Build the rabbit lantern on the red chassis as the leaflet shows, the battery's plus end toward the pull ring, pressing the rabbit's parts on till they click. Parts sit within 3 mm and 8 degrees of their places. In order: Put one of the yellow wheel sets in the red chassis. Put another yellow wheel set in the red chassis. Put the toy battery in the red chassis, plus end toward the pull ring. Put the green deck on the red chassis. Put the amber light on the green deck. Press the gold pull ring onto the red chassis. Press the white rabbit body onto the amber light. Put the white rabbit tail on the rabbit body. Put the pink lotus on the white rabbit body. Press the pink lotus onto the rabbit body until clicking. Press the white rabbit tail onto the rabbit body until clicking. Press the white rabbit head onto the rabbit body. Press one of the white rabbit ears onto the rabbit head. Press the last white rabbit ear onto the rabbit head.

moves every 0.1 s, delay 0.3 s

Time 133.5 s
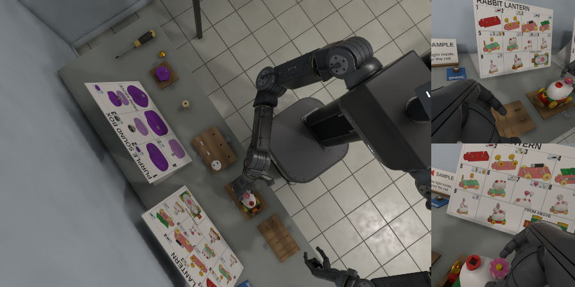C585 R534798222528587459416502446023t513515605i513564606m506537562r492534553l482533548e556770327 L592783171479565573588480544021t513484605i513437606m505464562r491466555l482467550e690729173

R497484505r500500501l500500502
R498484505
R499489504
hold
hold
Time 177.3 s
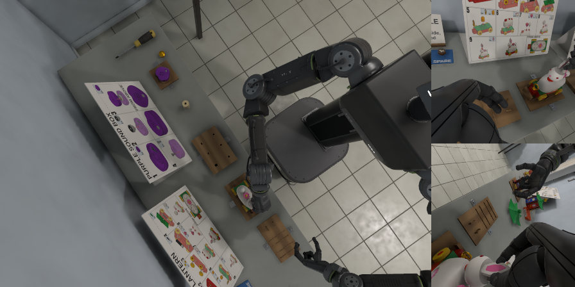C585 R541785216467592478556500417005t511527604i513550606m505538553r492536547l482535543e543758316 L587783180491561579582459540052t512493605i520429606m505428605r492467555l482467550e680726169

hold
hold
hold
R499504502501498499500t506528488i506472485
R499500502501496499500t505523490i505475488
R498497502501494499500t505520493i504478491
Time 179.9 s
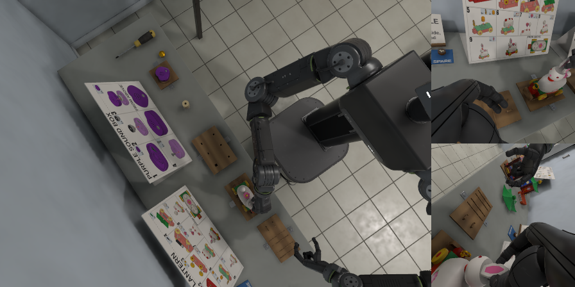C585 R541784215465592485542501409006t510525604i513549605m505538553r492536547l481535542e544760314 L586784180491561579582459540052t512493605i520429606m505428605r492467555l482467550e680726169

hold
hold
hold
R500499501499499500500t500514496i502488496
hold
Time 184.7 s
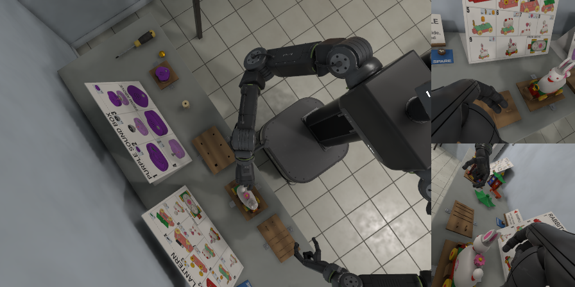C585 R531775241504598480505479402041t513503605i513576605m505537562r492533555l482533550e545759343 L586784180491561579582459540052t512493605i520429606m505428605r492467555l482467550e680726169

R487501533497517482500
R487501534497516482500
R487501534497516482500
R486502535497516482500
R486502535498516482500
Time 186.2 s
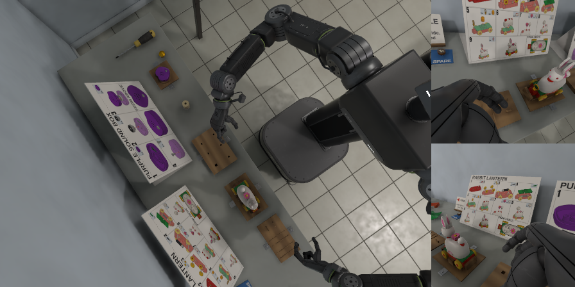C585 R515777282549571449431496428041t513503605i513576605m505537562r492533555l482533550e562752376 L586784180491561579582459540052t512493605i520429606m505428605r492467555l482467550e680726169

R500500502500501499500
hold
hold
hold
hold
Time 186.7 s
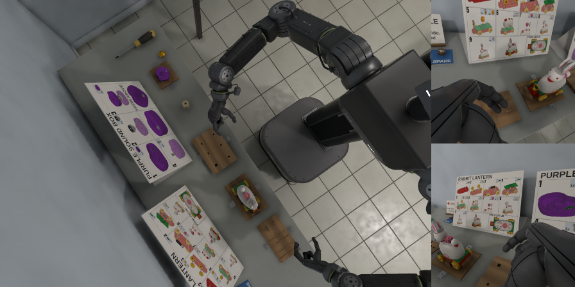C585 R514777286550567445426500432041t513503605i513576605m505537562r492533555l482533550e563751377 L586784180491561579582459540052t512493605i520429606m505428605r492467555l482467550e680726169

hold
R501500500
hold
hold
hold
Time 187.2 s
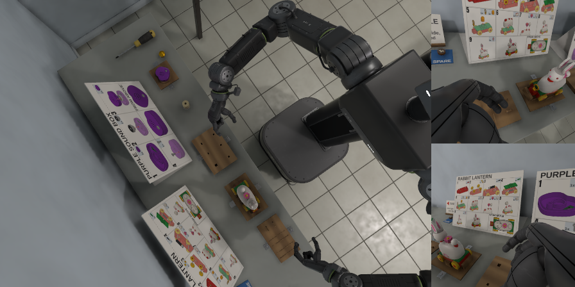C585 R514777286550567445426500432041t513503605i513576605m505537562r492533555l482533550e563751377 L586784180491561579582459540052t512493605i520429606m505428605r492467555l482467550e680726169

hold
hold
hold
hold
hold
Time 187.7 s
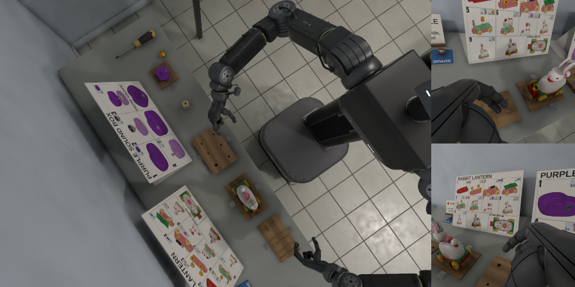C585 R514777286550567445426500432041t513503605i513576605m505537562r492533555l482533550e563751377 L586784180491561579582459540052t512493605i520429606m505428605r492467555l482467550e680726169

done
